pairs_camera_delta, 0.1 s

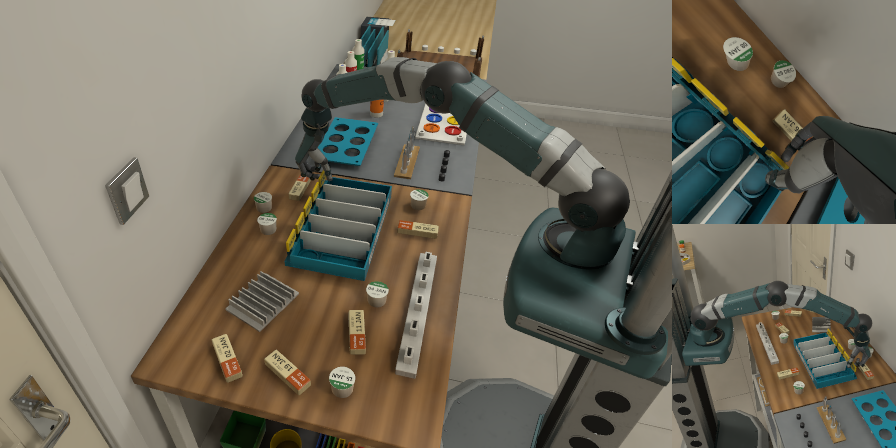R -32 -126 1382, 53 70 48, -81 25 53, 4, tips 18 33 126, 18 59 109, 6 44 74. Base. Camera 866, -1 -76 -65

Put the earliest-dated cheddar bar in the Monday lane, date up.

position x=+0 y=+0 z=+0 grip=-4 thumb thumb_x=-2 thumb_y=+4 thumb_z=-1 index index_x=+0 index_y=+0 index_z=+0 middle middle_x=+0 middle_y=+0 middle_z=+1 | base forward=+0 left=+0 turn_left=+0.0
